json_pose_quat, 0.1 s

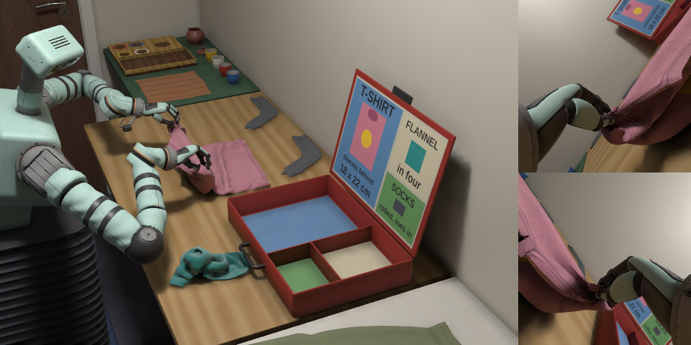R 537 -158 896, 59 0 -81, 79 24 57, 0, tips 10 33 104, 18 40 104, 3 44 105. L 541 143 897, 59 -1 -81, -78 25 -57, 0, tips 13 -34 104, 17 -46 105, 3 -43 104. Base. Camera 49 -1792 1882, 32 80 -51, 92 -38 -2
{"right": {"position": [0.537, -0.158, 0.896], "rotation": [0.242, 0.587, 0.748, 0.191], "gripper": 0.000, "thumb": [0.010, 0.033, 0.104], "index": [0.018, 0.040, 0.104], "middle": [0.003, 0.044, 0.105]}, "left": {"position": [0.541, 0.143, 0.897], "rotation": [0.244, -0.581, 0.752, -0.193], "gripper": 0.000, "thumb": [0.013, -0.034, 0.104], "index": [0.017, -0.046, 0.105], "middle": [0.003, -0.043, 0.104]}, "base": [0.000, 0.000, 0.000]}

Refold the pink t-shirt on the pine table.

{"right": {"position": [0.538, -0.158, 0.895], "thumb": [0.018, 0.072, 0.080], "index": [0.015, 0.018, 0.090], "middle": [0.005, 0.031, 0.098]}, "left": {"thumb": [0.019, -0.072, 0.080], "index": [0.016, -0.022, 0.092], "middle": [0.004, -0.032, 0.098]}, "base": [-0.003, 0.000, 0.000]}
